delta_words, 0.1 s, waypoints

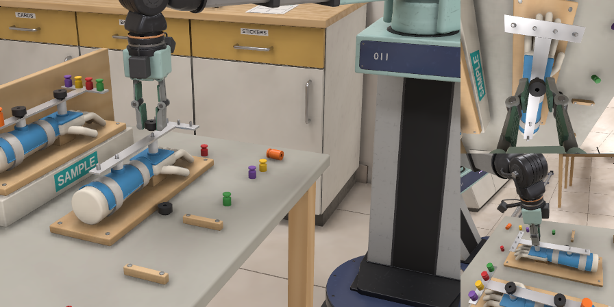R -153 403 1191, 0 100 0, 96 0 -27, 24. Camera 516, -1 37 93, 100 2 0

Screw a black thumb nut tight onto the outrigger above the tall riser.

R down 9 cw 1 close 24
